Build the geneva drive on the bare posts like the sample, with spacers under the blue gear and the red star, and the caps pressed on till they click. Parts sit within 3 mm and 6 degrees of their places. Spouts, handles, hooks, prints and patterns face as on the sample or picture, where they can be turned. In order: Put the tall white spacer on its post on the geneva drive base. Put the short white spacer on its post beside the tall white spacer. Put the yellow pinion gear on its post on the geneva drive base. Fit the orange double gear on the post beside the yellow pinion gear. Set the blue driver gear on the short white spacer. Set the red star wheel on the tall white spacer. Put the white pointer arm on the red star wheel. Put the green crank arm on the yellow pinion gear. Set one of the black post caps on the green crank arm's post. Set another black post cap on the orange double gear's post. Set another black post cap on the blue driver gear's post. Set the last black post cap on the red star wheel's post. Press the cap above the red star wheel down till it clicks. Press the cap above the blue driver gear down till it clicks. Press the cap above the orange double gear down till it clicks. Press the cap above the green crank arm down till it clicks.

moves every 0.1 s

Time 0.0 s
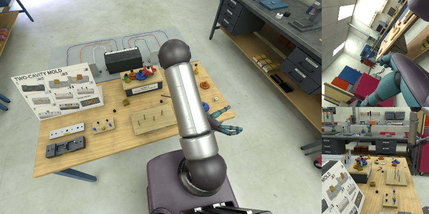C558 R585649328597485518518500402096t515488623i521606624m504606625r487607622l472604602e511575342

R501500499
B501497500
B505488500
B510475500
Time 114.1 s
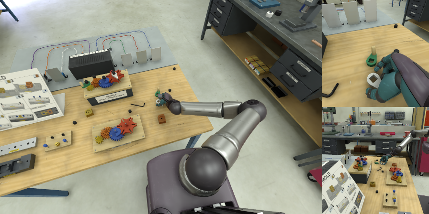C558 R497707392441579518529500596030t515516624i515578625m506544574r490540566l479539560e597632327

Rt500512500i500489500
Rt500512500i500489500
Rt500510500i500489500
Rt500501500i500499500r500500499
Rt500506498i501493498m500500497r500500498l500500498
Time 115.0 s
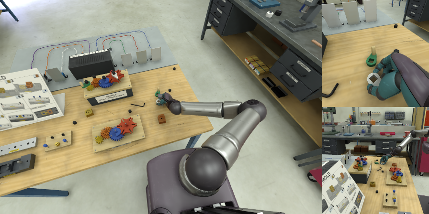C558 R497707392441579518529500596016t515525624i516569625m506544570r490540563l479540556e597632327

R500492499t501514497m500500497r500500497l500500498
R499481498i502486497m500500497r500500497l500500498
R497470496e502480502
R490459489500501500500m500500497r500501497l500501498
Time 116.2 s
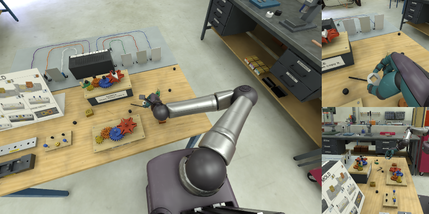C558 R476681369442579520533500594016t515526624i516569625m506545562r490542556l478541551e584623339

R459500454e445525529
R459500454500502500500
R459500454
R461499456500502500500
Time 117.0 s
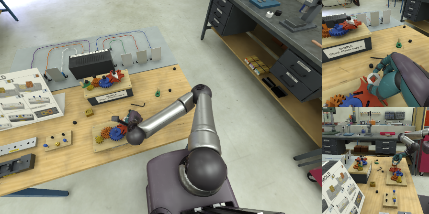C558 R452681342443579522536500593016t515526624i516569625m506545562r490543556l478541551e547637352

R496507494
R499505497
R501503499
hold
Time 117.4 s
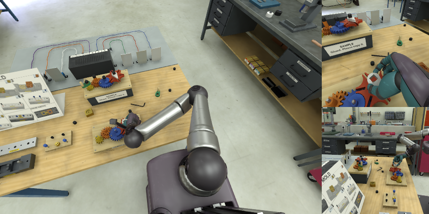C558 R451683341443579522536500593016t515526624i516569625m506545562r490543556l478541551e544639352

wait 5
R502499499
hold
hold
hold
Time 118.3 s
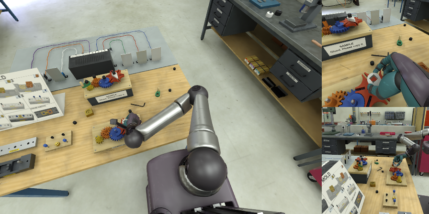C558 R451684341443579522536500593016t515526624i516569625m506545562r490543556l478541551e544638352

hold
R500501499501501501500
R500504499
R500506498
R500506499
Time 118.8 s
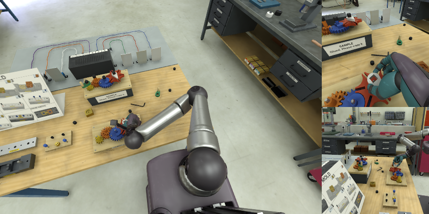C558 R451685340443579523537500593016t515526624i516569625m506545562r490543556l478541551e544639352

R501506499
R501506499
R501506499
R501506499
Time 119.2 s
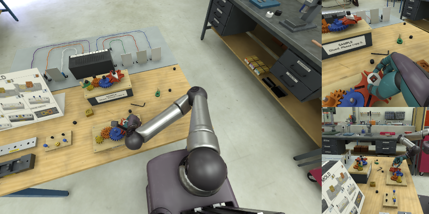C558 R451687340443579523537500593016t515526624i516569625m506545562r490543556l478541551e544640352

R501506499
R501506499
R501506499
R501506499
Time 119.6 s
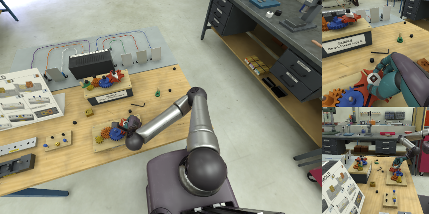C558 R451690340443579523537500593016t515526624i516569625m506545562r490543556l478541551e543641352

R501506500500501500500
R501505500
R501504499
R501502499501501500500e499506498
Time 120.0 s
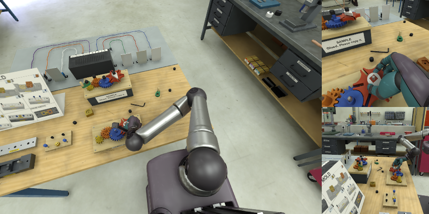C558 R451691340443579524538500592016t515526624i516569625m506545562r490543556l478541551e543641351

hold
hold
R501499499500500500500
hold
Rt501507498i500492498
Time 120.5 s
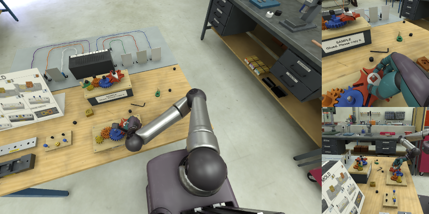C558 R451692340443578524539499592016t515526624i516569625m506545562r490543556l478541551e543643351

Rt500501500i500499500
R501498499t500498500i500502500
Rt500496500i501504500
R501496500t500492500i500508500m500499502r500499502l500500501
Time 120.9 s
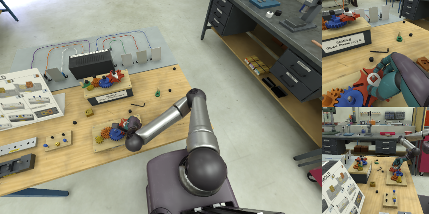C558 R451691340443578524538499592022t515522624i516573625m506545562r490543556l478541551e543643351

R501493500t500492500m500499506r500498504
R503486502500502500500t500495500i499504500r500499503l501498505
R508476507500505501500m500500506r500499506l500499503
R517472516501509501500m500500506l501498504
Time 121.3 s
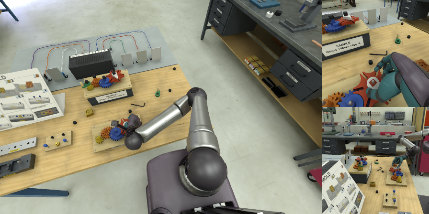C558 R452686342444578526541499591030t515516624i515578625m506544570r490541562l478540555e544641351

R528477527501515502500m500500505l501498503
R535485535501520502500r500500502l501499503e528500496
R539493540502523503500r500500502e529504493
R541497542502524503500m500500501e527506491
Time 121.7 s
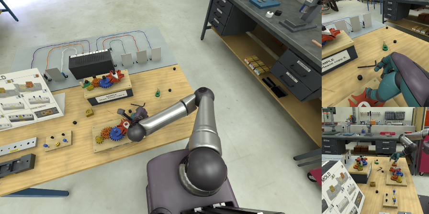C558 R463681354449576539560500580030t515516624i515578625m506544574r490541565l479539558e551640351

R541499542502524502500r500499501l500500501e527505492
R541500543502524502500
R541500542502524502500
R541500542503525502500
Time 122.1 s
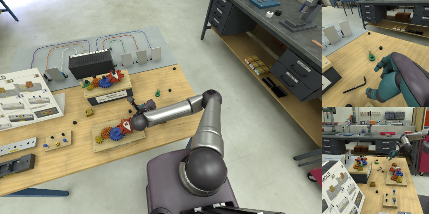C558 R477681369460574554580500560030t515516624i515578625m506544574r490540566l479538559e560641348

R541501542503525502500
R540505542503524501500e513508492
R540512543503524501500
R536520539503522501500
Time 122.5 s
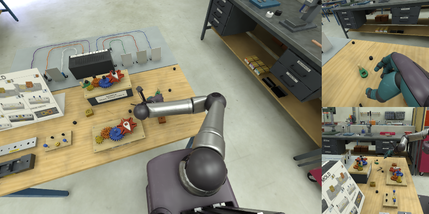C558 R491684385475572565594500535030t515516624i515578625m506544574r490540566l479538559e565643345

R529526531502518501500
R520526520502512500500
R511520510501506500500
R505513504e499501500
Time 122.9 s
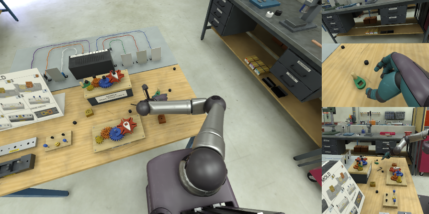C558 R498692392484571569597500523030t515516624i515578625m506544574r490540566l479538559e566647343

Re499497502
hold
hold
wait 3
R500502502
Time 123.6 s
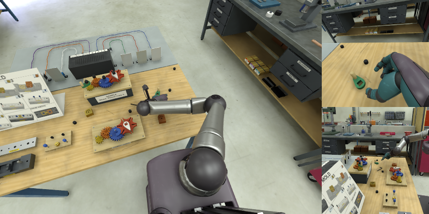C558 R498693392484571569597500522030t515516624i515578625m506544574r490540566l479538559e566646344

R499506506
R497513514
R496520521
R495524525
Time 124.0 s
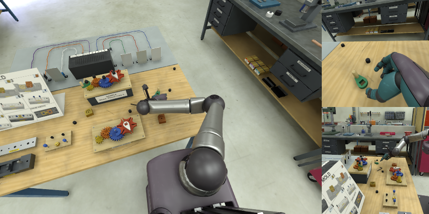C558 R497696396484571569597500522030t515516624i515578625m506544574r490540566l479538559e564647344

R495525526
R495523523e486500505
R496519519e487493507
R498513513e490492506
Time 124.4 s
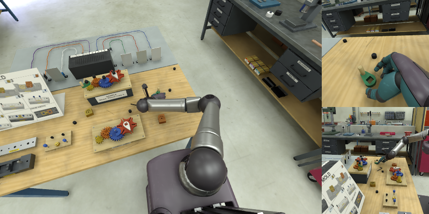C558 R495705404484571569597500522030t515516624i515578625m506544574r490540566l479538559e560647346

R499506507
R500503502
hold
hold
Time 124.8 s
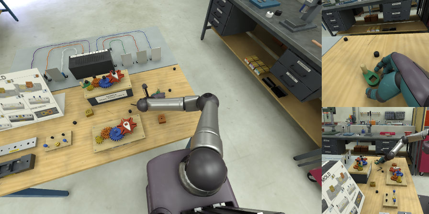C558 R495707406484571569597500522030t515516624i515578625m506544574r490540566l479538559e558646346

hold
Rt500512500i500488500
hold
Rt500511500i501487500
Rt500499500i500497500
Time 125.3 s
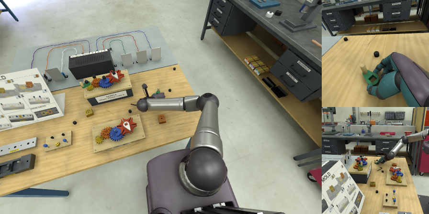C558 R495707406484571569597500522018t515524625i515570626m506544574r490540566l479538559e558646346

Rt500505499i501493498m500500499
Rt501511497i502488496m500500497r500500497l500501498
Rt501515496i502486496l501500497
Rm500500497r500500497l501501497
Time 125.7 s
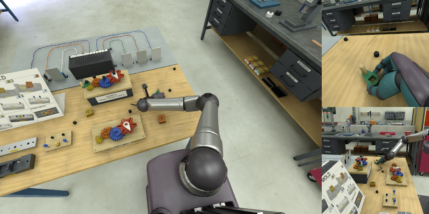C558 R495707406484571569597500522017t515523624i516568625m506544572r491540563l479539557e558646346

R501497500t501516496i501486496m500500497r500500497l501501497
R501493500m500500497
R500482498500499500500m500500497r500500497l500500498
R498467496500497500500m500500497r500500497l500500498
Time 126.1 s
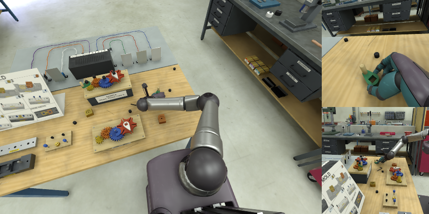C558 R495705406484571569597500523017t515524624i515568625m506544568r491540560l479540554e559645347

R493454491500493500500
R487446485500486500500m500500497r499501498l500501498e517472503
R482447479500481500500
R479454475500477500500
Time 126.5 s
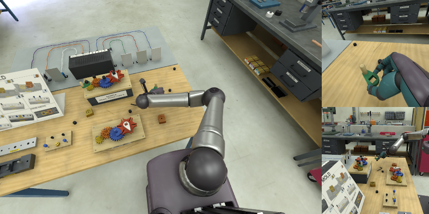C558 R491689402475571566594500535017t515524624i515568625m506544565r490540558l479541552e563636348

R478467474500476500500m500501498r500501499l500501499
R477481474500475500500
R477492474501475500500
R476497474500475500500r500502499e515492495
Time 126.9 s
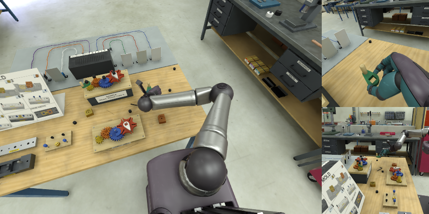C558 R482681393458571557580500560017t515524624i515568625m506545563r490541557l478542551e569629348

R477499474500475500500e514491495
R476499474500475500500e514492495
R476499474500475501500
R476499474500475501500
